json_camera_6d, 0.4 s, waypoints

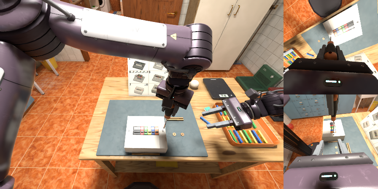R 264 101 473, -86 33 39, 2 -74 67, 46. L 108 63 468, 0 68 74, -85 -39 36, 33. Base. Camera 650, 0 -67 -74
{"right": {"position": [0.264, 0.101, 0.473], "rotation": [-0.512, -0.583, -0.631, 0.023, -0.744, 0.668], "gripper": 0.046}, "left": {"position": [0.108, 0.063, 0.468], "rotation": [-0.531, 0.626, -0.572, -0.848, -0.389, 0.361], "gripper": 0.033}, "base": [0.000, 0.000, 0.000]}

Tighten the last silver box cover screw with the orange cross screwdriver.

{"right": {"position": [0.264, 0.101, 0.473], "rotation": [-0.513, -0.582, -0.631, 0.021, -0.743, 0.669], "gripper": 0.046}, "left": {"position": [0.107, 0.075, 0.479], "rotation": [-0.531, 0.626, -0.572, -0.847, -0.389, 0.361], "gripper": 0.000}, "base": [0.000, 0.000, 0.000]}
